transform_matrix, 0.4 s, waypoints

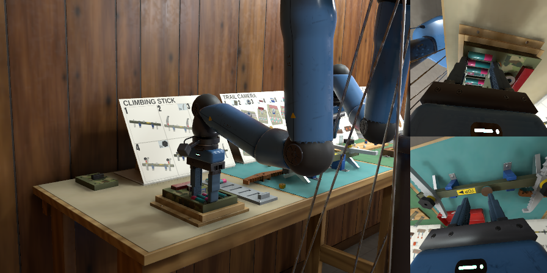R 378 -425 965, 15 -10 -98, 2 99 -10, 42. L 348 202 881, 1 0 -100, 100 -1 1, 54. Base. Camera -431 922 1226, 72 -67 -18, -67 -74 2
right matrix: -0.989 0.017 0.147 0.378 0.002 0.995 -0.103 -0.425 -0.148 -0.101 -0.984 0.965; gripper: 0.042
left matrix: 0.006 1.000 0.005 0.348 1.000 -0.006 0.000 0.202 0.000 0.005 -1.000 0.881; gripper: 0.054
base: 0.000 0.000 0.000

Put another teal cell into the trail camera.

right matrix: -0.989 0.017 0.147 0.377 0.002 0.995 -0.103 -0.425 -0.148 -0.101 -0.984 0.965
left matrix: -0.042 0.999 0.002 0.355 0.999 0.042 0.001 0.194 0.001 0.002 -1.000 0.908; gripper: 0.061
